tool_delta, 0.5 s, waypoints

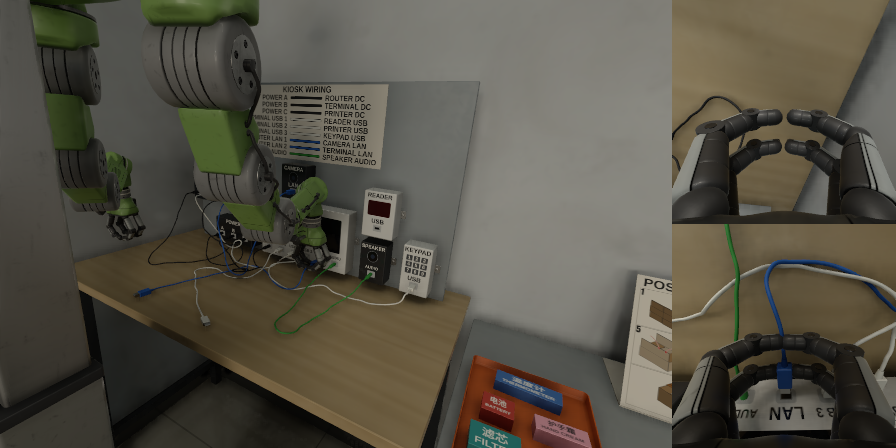R -56 441 982, 2 100 4, -87 0 49, 0, tips 19 -5 128, 18 4 129, -18 14 129, -18 -14 130. L -698 414 1088, 2 100 4, -94 0 33, 3, tips 19 10 131, 18 -10 130, -18 -10 130, -18 9 131. Base. Camera 1336, 2 28 96, 100 -6 0

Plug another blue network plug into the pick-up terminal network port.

R490501501500500500501t500517486i500473477m500471477r500529477 L500500500t500500500i500501500m500501500r500501501 B500500500
